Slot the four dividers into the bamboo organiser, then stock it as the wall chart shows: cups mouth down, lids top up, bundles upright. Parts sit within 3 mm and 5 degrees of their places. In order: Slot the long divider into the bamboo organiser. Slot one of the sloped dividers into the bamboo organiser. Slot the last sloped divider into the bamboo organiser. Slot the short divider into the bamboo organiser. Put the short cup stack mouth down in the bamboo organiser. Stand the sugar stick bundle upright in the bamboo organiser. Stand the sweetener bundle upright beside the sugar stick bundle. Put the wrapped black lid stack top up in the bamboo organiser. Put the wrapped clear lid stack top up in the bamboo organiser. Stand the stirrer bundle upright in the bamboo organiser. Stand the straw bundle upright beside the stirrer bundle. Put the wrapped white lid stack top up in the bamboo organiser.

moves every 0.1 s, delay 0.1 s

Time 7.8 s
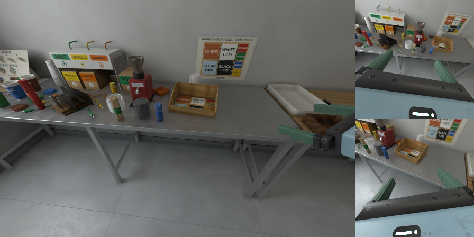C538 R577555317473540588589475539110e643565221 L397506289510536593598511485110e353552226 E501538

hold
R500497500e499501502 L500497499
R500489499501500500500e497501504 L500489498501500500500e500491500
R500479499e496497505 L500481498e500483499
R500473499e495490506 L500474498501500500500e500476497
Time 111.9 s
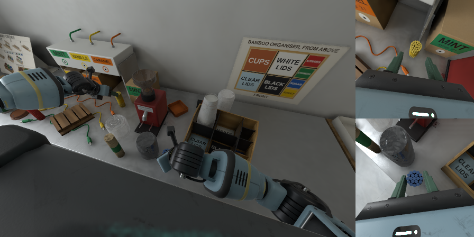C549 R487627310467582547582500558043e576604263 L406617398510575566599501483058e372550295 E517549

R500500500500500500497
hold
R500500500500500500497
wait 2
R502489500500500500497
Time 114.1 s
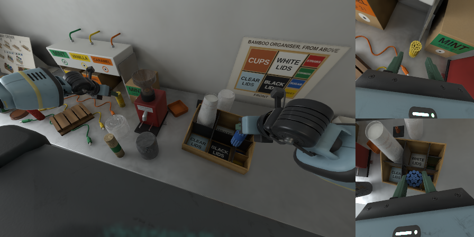C549 R561596321503582557600500494037e617583252 L406616398510575566599501483058e371550295 E517549

R531505504500508500500
R518503502500505500500
R507501501
R502500501
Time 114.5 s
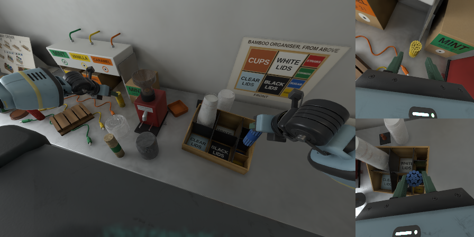C549 R572598322509582557599501483037e622582245 L406616398510575566599501483058e371550295 E517549

hold
hold
hold
R500509501500501499500
R500519501
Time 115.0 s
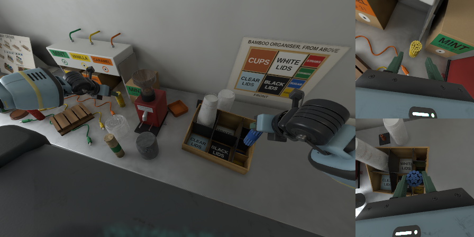C549 R573599322510582557599500483037e622582245 L406616398510575566599501483058e372550295 E517549

R500527501499500500500
R501530500
R500532500
R500531500
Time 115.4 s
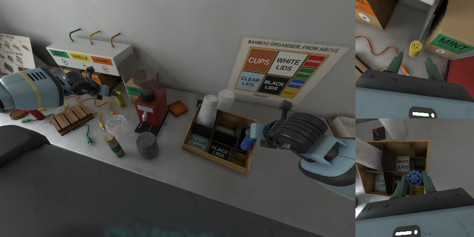C549 R573611323510582556598500482037e621586242 L406616398510575566599501483058e372550295 E517549

R500528500
R500524499
R500517499
R500511500
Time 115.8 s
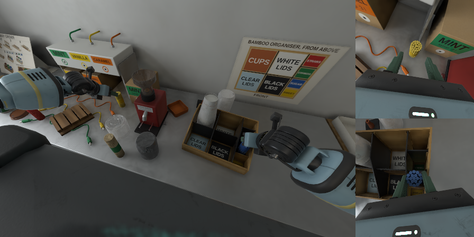C549 R573622322510582556598500482037e620591238 L406616398510575566599501483058e372550295 E517549

R500508500
R500507500
R500504500
hold
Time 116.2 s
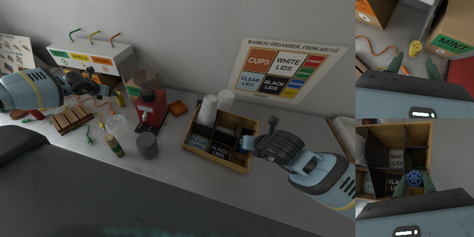C549 R573626322510582556598500482037e620593237 L406616398510575566599501483058e372550295 E517549

hold
R500500500500500500513
hold
hold
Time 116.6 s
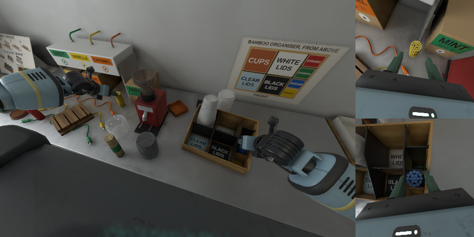C549 R573626322510582556598499482050e620593237 L406616398510575566599501483058e372550295 E517549

hold
hold
hold
R500500500500500500497
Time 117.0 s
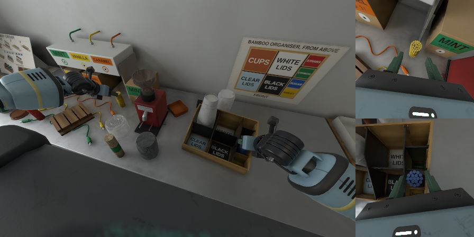C549 R573626322510582556598500483050e620593237 L406616398510575566599501483058e372550295 E517549

R501500500
R501500500500500500497
hold
R500500500500500500497
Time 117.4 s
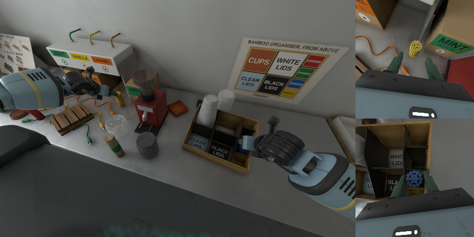C549 R573626322510582556598500483044e620593237 L406616398510575566599501483058e372550295 E517549

hold
R500500500500500500497
hold
R500500500500500500497
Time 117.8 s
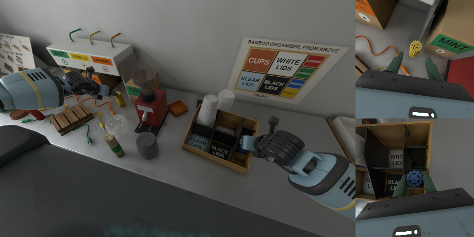C549 R573626322510582556598500483038e620593237 L406616398510575566599501483058e372550295 E517549

hold
R500500500500500500497
R500499500
R500498500
R499497499e502496502
R498499499
hold
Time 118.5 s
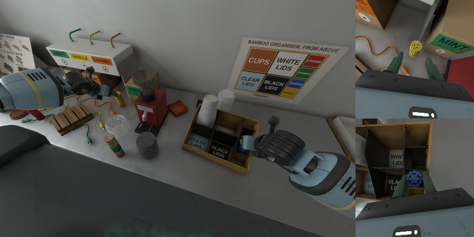C549 R573625322510582556598500482038e620592237 L406616398510575566599501483058e372550295 E517549

R499502500
R500502500
R500502500500500500513
hold
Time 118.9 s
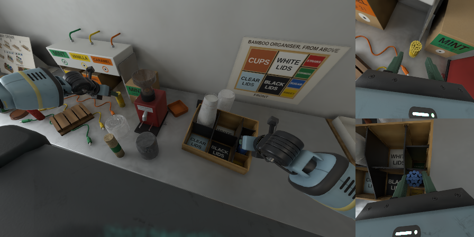C549 R572626322510582556598500483038e620592237 L406616398510575566599501483058e372550295 E517549

hold
hold
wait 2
L501507506500500500497e506499507
L503514512e511501513
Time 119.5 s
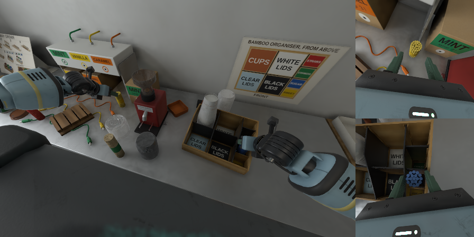C549 R572626322510582556598500482051e620592237 L406617398510575566599501483057e372550295 E517549

L504517515500500499497e514504516
L504520515
L503516516500500500497
L503516515
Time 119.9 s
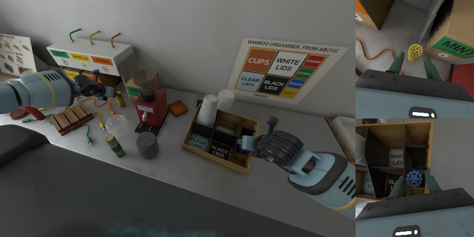C549 R573626323510582556598499482051e620592237 L408624405511575565599500483049e377552302 E517549

L502513514501500500497
L502512512
L501508507500499500497
L501503503
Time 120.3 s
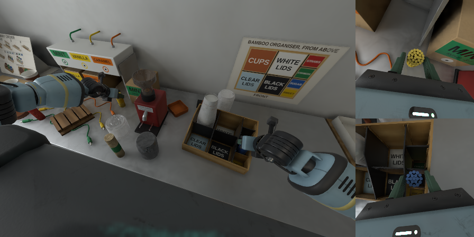C549 R573626322510582556598500482051e620592237 L409630410511575566599501483043e384556307 E517549

L500500501500500500497
hold
L500500500500500500497
hold
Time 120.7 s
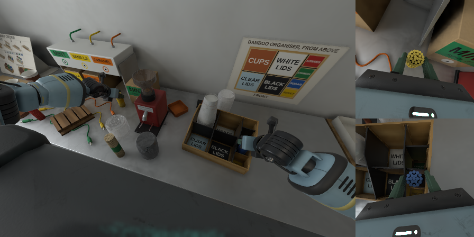C549 R573626323510582556598500482051e620592237 L409630411511575566599500483037e385556308 E517549

L500500500500500500497
hold
R500498500 L500498500500500500497
R500489500 L500489500
R501477500 L500477500
R508465500500499500500 L499463500
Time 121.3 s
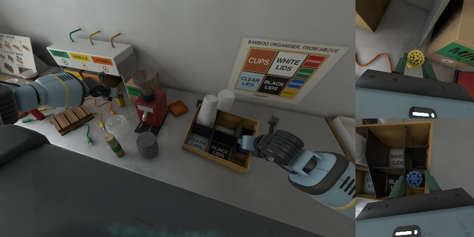C549 R573624322510582556598500482051e620592237 L409629411511575566599500483037e384555307 E517549

R516459500500498500500 L499454500
R527458500500497500500 L501447500
R536461500500496500500 L501445500e492480493
R540461501500496500500 L500443500e494480495
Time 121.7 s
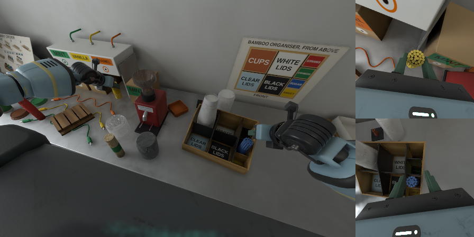C549 R579608323509582556599499485051e626584238 L409610411511575566599500484037e380549304 E517549

R540462501500496500500 L500444500e496483496
R537463501500496500500 L500444500e498485497
R534467501500496500500 L500444501e500484498
R527474501500497500500 L500445501
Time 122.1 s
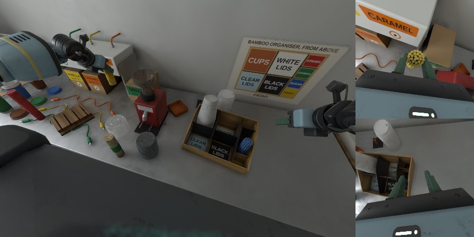C549 R596592323506582556600499491051e633572231 L409585410511575566599500484037e377541302 E517549

R519483501 L501446500
R510490501500499500500 L502443500
R504496500 L503444499
L510447494
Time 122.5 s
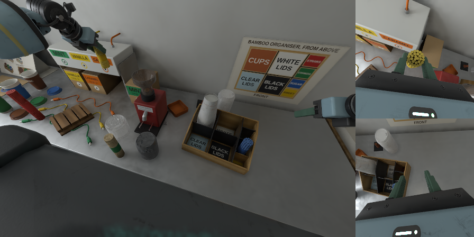C549 R605583323503582556600500494051e635568229 L409561410511575565599500484037e379534302 E517549

L518451489500501500500
L530462482500504500500e504482498
L540473476500507500500
L545485472500508500500
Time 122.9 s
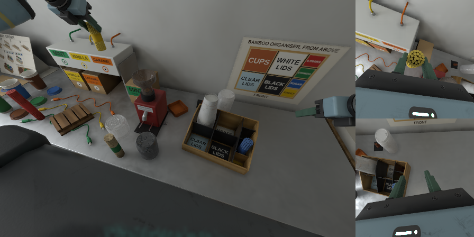C549 R605583323503582556600500495051e635568228 L417540405513575565598499481037e382526303 E517549

L547495471500507500500
L548499471500507500500
L548499470500507500500
L548500470500507500500e505492502
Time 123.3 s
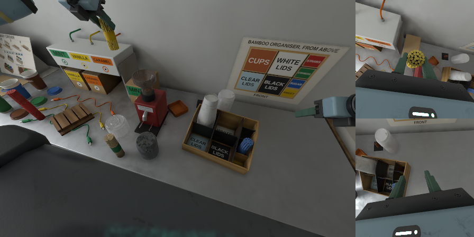C549 R605583323503583556600500494051e635568228 L437536393520575564595500470037e382524302 E517549

L548501470500507500500
L548502470499507500500
L548502470499507500500
L548505470500508500500
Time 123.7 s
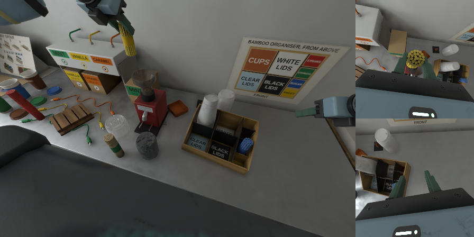C549 R605583323503582556600500494051e635568228 L458536379526575561592500461037e385521304 E517549

L548508470500508499500e515491508
L547511471500507499500
L547513471500507500500
L546517471499507500500
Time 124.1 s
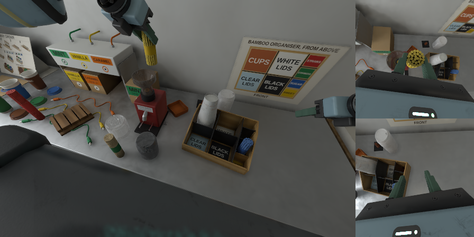C549 R605583323503582556600500494051e635568228 L479539366533574558587500451037e392518308 E517549

L545520472499507500500
L543523473500506500500e526497513
L542525473500506500500e528496512
L541527473500506500500e529500513
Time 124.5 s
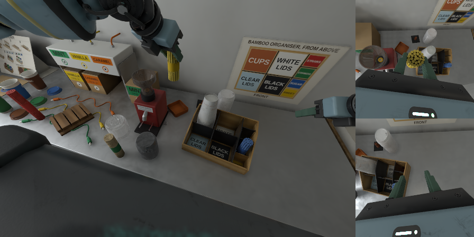C549 R605583323503583556600500494051e635568228 L499548354538575555582500443037e403516314 E517549

L540531474500506500500e532504514
L539533475500506500500e533507514
L538533476500505499500e534509513
L538533476500505499500e538509511
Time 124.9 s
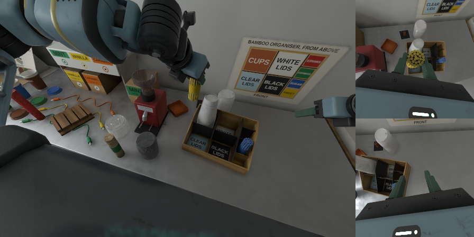C549 R605583323503583556600500494051e635568228 L516561343542575551577501436037e417517319 E517549

R500500500 L538534476500506500500
L538534476500506500500
L537534476500506500500
L537533476500505500500e542517504
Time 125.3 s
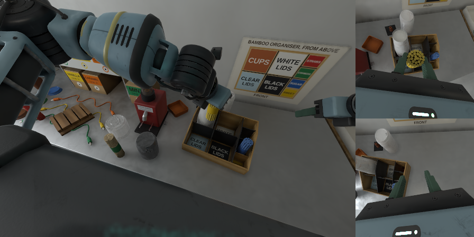C549 R605583323503583556600500494051e635568229 L533576333546575548571501430037e434523324 E517549

L538533476500505500500e543517501
L538533475500506500500e542520498
L537533475500506500500e541522496
L536532476500505499500e539523494
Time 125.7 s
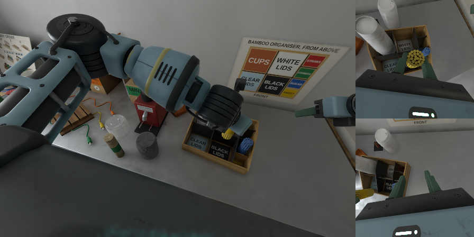C549 R605583323503582556600500494051e635568229 L550591323550575544565501424037e453531324 E517549

L534531478500505500500e536523492
L528523483500504500500e529518492
L520518487500503500500e520513493
L511511492
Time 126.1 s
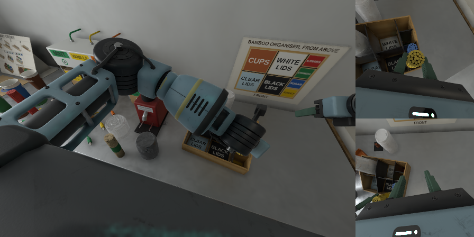C549 R605583323503582557600500494051e635568229 L564604313553575540559502420037e469540321 E517549

L505503497500501499500
L501503499
L501501500
hold
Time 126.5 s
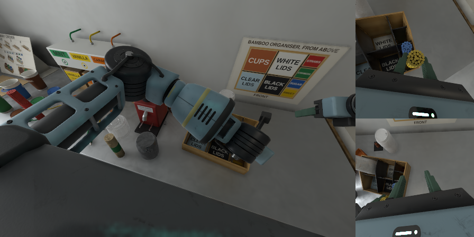C549 R605583323503583556600500494051e635568229 L568607311554575539558501419037e472543320 E517549

hold
hold
L499509501
L500520501
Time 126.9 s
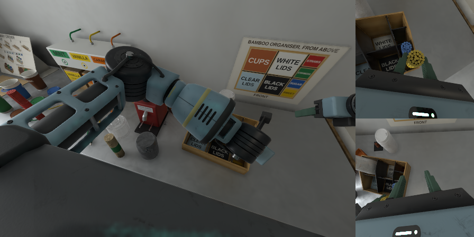C549 R605583323503582556600500494051e635568229 L568607311554575539558501418037e472543320 E517549

L500529501
L500532500e504519498
L500531500e504517497
L500527499
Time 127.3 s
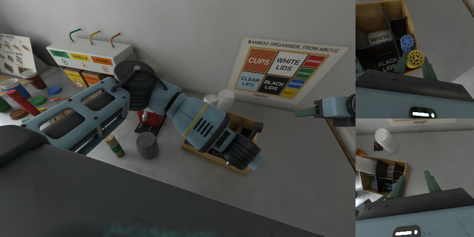C549 R605583323503583556600500494051e635568228 L568620312553575539558501419037e473550319 E517549

L500519500
L500513500
L500509500
L500508500
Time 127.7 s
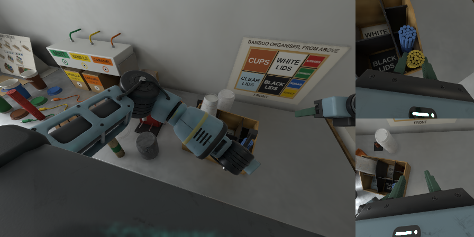C549 R605583323503582556600500494051e635568229 L568628312554575539558501418037e474557318 E517549

hold
hold
hold
L500500500500500500513
hold
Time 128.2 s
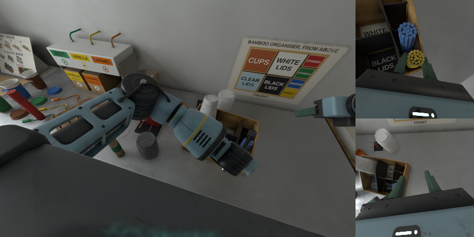C549 R605583323503582556600500494051e635568229 L568630312554575539558501418037e474558318 E517549

hold
hold
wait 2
L500491500
L500481500
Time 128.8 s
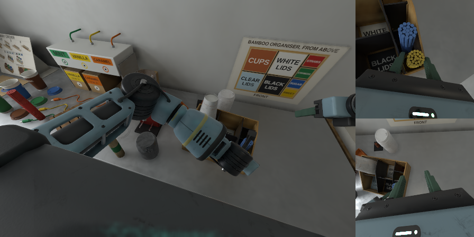C549 R605583323503583556600500494051e635568229 L568629312553575539558501418050e474558318 E517549

L500470500e499478503
L500464500e498472503
L500461499
L500463500
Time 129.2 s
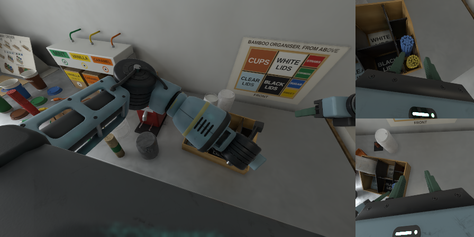C549 R605583323503582557600500495051e635568229 L568616312554575539558501418050e473550319 E517549

L500471501
L500479500
L500489500
L500496500
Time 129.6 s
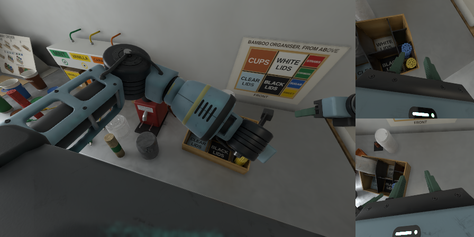C549 R605583323503583556600500494051e635568229 L568604312554575539558501418050e471542320 E517549

hold
hold
L501500500 B500501500
B498505500
B495511500
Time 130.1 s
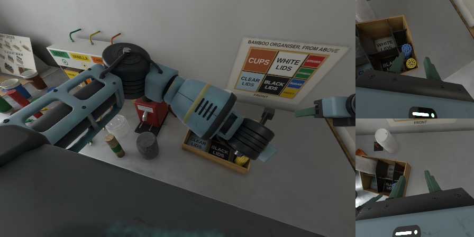C549 R605583323503582556600500494051e635568229 L568604312554575539558501419050e471541320 E517549

B493518500
B491523500
B489527500
B488530500
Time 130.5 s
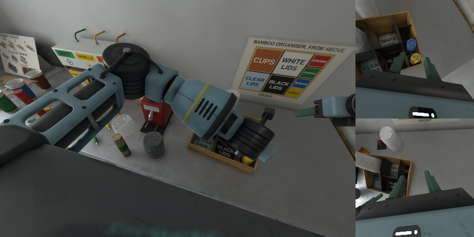C549 R605583323503582556600500495051e637568229 L568604312554575539558501419050e473541320 E517549

B487533499
B486535499
B485536500
B486535500
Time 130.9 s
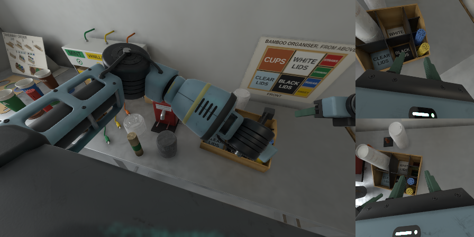C549 R605583323503582556600500495051e637568229 L568604312554575539558501419050e474542320 E517549

B487533500
B487531500
B488528500
B491523500
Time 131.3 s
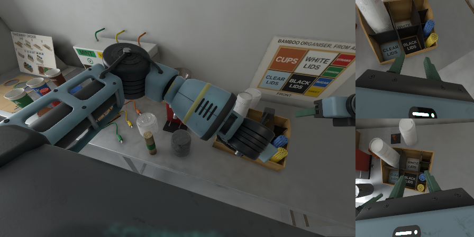C549 R605583323503583556600500494051e637568229 L568604312554575539558501419050e473541320 E517549

B493518500
B495513500
B497507500
hold
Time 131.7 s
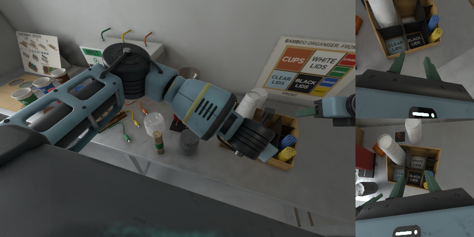C549 R606583323504582556600499494051e636568229 L568604312554575539558501418050e472542320 E517549

L501500500
hold
hold
hold
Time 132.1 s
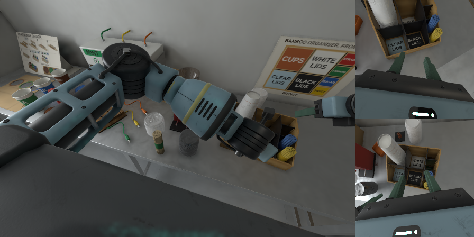C549 R605583323503582556600500495051e635568229 L568604312554575539558501419050e471541320 E517549

hold
hold
hold
R491504500500499500540 L490498504500499500500
R480508499500497500540 L478495509500497500500
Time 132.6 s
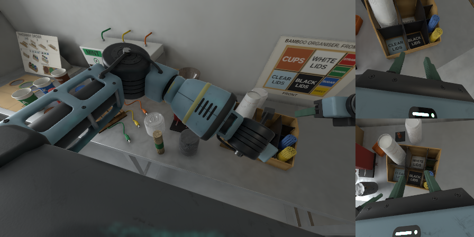C549 R605583323503582557600500495051e635568229 L568604312554575539558501419050e471541320 E517549

R469512499500496500540 L467492515499496501500
R462515500500495500540 L459490519499495501500e463487511
R456518500500494500527 L453488521499494501500e456485510
R453519499500494500500 L451488521499494501500e453487507
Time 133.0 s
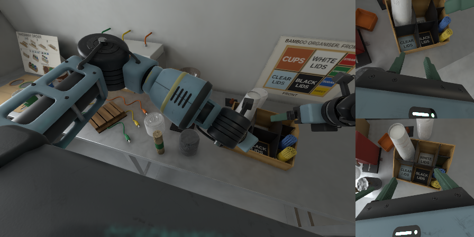C549 R591589323499582557600500501105e633571232 L552600318550576542563501423050e459538324 E517549

R451518498500494500500 L450488522499494502500e451488504
R451520498500494500500 L449489522498494502500e450489501
R452521499500494500500 L450489522498494501500e449490498
R452520499500494500500 L450488522499494501500e449491495
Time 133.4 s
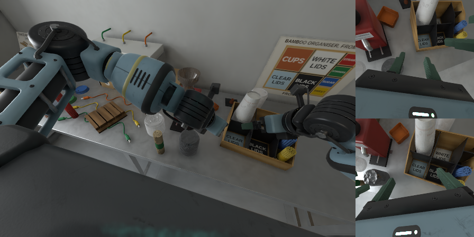C549 R570597323494582557599500510110e627578241 L530595328545577544570500429050e438533326 E517549

R452519499500493500500 L450488522499494502500e449492491
R452519498500493500500 L450488522499494502500e450493487
R452518499500494500500 L450487522499493501500e450494484
R452521498500494500500 L450489522498493501500e452496481
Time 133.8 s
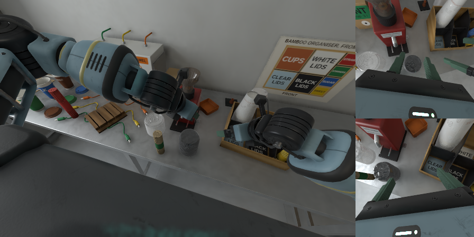C549 R549605322489582556598499520110e617586250 L509589338540579547576500435050e415530323 E517549

R452520498500494500500 L450489522499494502500
R453517499500494500500 L451486522499494502500
R456519498500494500500 L453490520498494502500
R461515499500495500500 L458489519499495501500
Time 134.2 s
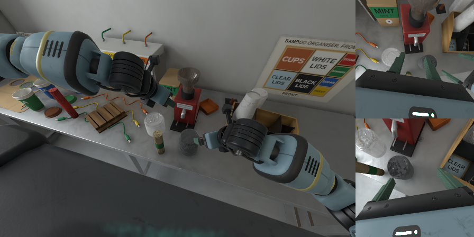C549 R528614322484582555596499529110e604592258 L487584347534581549582500443050e395529314 E517549

R470512499500496501500 L467492515500496501500e476501482
R479508499500497501500 L477495510500497501500
R489505499500498500500 L489497505
R496501500 L496498503500499500500
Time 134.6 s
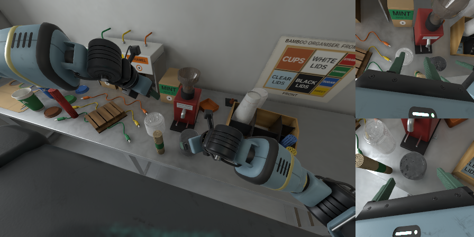C549 R516618321481582554594500534110e595596262 L474581352531581550585500447050e384530306 E517549

hold
R500500500
hold
R500500500
R500501501500500500497
R498506505
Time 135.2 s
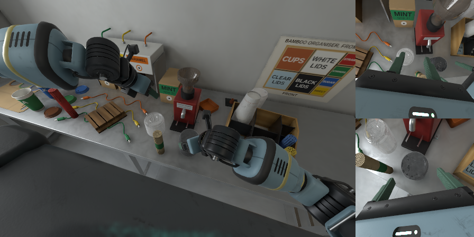C549 R515619321481582554594500534110e594596262 L473581353530581550585500448050e383531305 E517549

R496511510500500500497
R495514513
R495515514500500500497
R495515513
